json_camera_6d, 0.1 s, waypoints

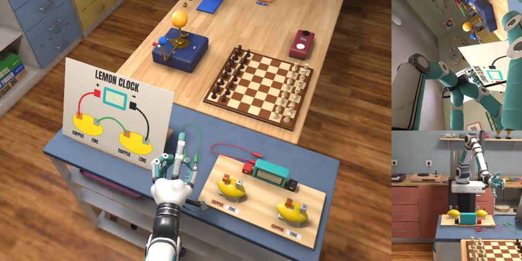R -54 72 898, 7 -79 61, -99 0 12, 9, tips 0 -12 131, 89 -28 145, 7 11 132, -7 10 132, -89 -29 145. Base. Camera 1008, 0 -61 -79
{"arm": {"position": [-0.054, 0.072, 0.898], "rotation": [0.098, 0.615, 0.782, -0.992, 0.002, 0.122], "gripper": 0.009, "thumb": [0.000, -0.012, 0.131], "index": [0.089, -0.028, 0.145], "middle": [0.007, 0.011, 0.132], "ring": [-0.007, 0.010, 0.132], "little": [-0.089, -0.029, 0.145]}, "base": [0.000, 0.000, 0.000]}

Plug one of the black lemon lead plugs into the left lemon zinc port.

{"arm": {"position": [-0.067, 0.035, 0.869], "rotation": [0.097, 0.617, 0.781, -0.993, 0.009, 0.117], "gripper": 0.000, "thumb": [0.000, 0.001, 0.120], "index": [0.089, -0.029, 0.145], "middle": [-0.001, -0.001, 0.122], "ring": [0.001, -0.001, 0.122], "little": [-0.089, -0.029, 0.145]}, "base": [0.000, 0.000, 0.000]}
